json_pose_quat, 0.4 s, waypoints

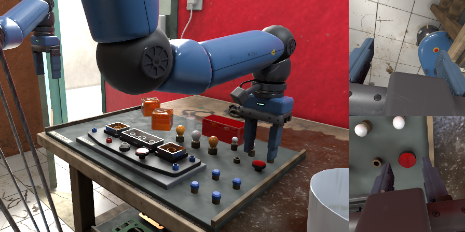R 464 -300 61, 0 0 -100, -8 -100 0, 44. L 406 443 145, 0 0 -100, 0 -100 0, 94. Base. Camera -122 -510 320, 76 58 -30, 61 -79 3
{"right": {"position": [0.464, -0.300, 0.061], "rotation": [0.002, -0.999, 0.042, 0.002], "gripper": 0.044}, "left": {"position": [0.406, 0.443, 0.145], "rotation": [0.000, -1.000, 0.000, 0.000], "gripper": 0.094}, "base": [0.000, 0.000, 0.000]}

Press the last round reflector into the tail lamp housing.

{"right": {"position": [0.465, -0.301, 0.054], "rotation": [0.000, -0.999, 0.043, -0.001]}, "left": {"position": [0.405, 0.444, 0.145]}}
